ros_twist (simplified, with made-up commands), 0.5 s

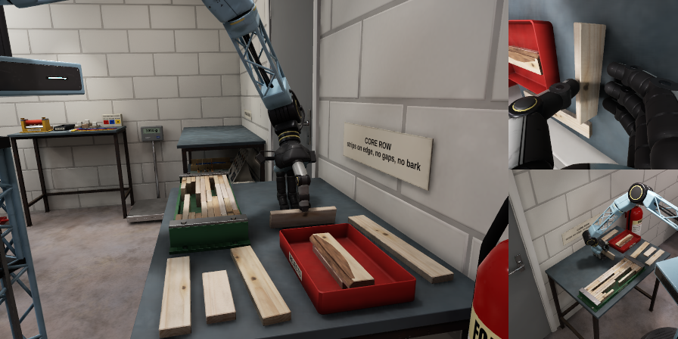R 738 299 45, 23 -50 -84, -35 76 -54, 37, tips 0 -33 175, 30 28 178, 0 27 178, -30 27 178. Camera 855 -524 336, -27 94 -22, 96 27 -3

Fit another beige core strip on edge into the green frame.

twist: {linear: {x: -0.002, y: 0.006, z: 0.033}, angular: {x: 0.57, y: 0.27, z: 0.01}}
gripper: {position: 0.037}
thumb: {thumb_x: 0.000, thumb_y: 0.000, thumb_z: 0.000}
index: {index_x: 0.000, index_y: 0.002, index_z: 0.000}
middle: {middle_x: 0.000, middle_y: 0.002, middle_z: 0.000}
ring: {ring_x: 0.000, ring_y: 0.002, ring_z: 0.000}
